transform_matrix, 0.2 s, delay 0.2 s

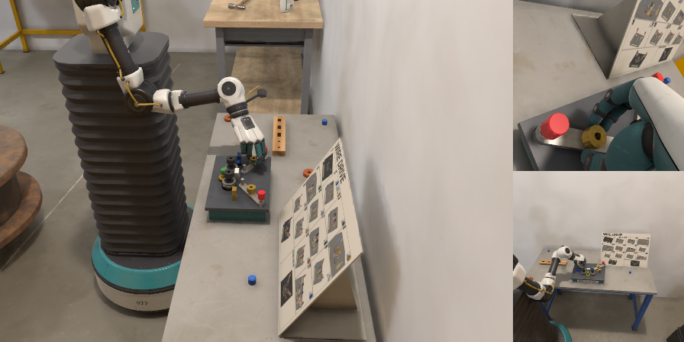R 477 -347 885, 0 -4 -100, 58 -81 3, 27, tips 14 26 124, 24 67 125, 6 68 125, -10 42 58, -22 41 52. Base. Camera 548 -1588 1696, -4 82 -57, 100 5 0
matrix: 0.814 0.580 -0.002 0.477 0.580 -0.814 -0.038 -0.347 -0.024 0.030 -0.999 0.885; gripper: 0.027; thumb: 0.014 0.026 0.124; index: 0.024 0.067 0.125; middle: 0.006 0.068 0.125; ring: -0.010 0.042 0.058; little: -0.022 0.041 0.052
base: 0.000 0.000 0.000

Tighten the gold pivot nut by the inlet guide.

matrix: 0.057 0.998 0.040 0.477 0.998 -0.057 -0.017 -0.348 -0.015 0.041 -0.999 0.886; gripper: 0.029; thumb: 0.015 0.025 0.124; index: 0.024 0.069 0.125; middle: 0.006 0.069 0.125; ring: -0.010 0.040 0.065; little: -0.022 0.040 0.058
